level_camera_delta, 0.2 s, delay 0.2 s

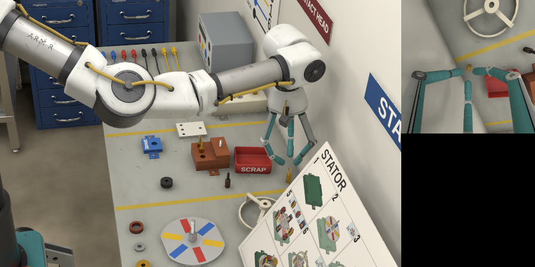R 234 943 1161, 14 99 3, -75 8 65, 21, tips 0 -17 199, 15 8 200, -15 8 200. Base. Camera 1018, 2 60 80, 100 -4 0

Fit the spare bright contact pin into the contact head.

R507508501503516498499t500500500i500500500m500500500 B500500500
